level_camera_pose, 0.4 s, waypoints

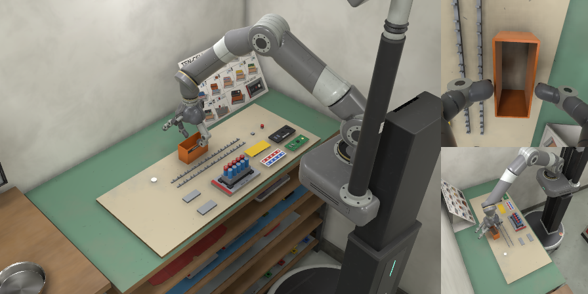R -113 1189 1502, 1 100 0, -75 1 67, 50, tips 0 -37 159, 30 124 157, 0 35 161, -30 125 157. Base. Camera 1278, 0 63 77, 100 0 0
R472797625501600500425501567050t500500500i500500500m500500500r500500500 B500500500

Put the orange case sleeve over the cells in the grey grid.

R472799626501600500425500566029t500503499i500497503m500494499r500496503
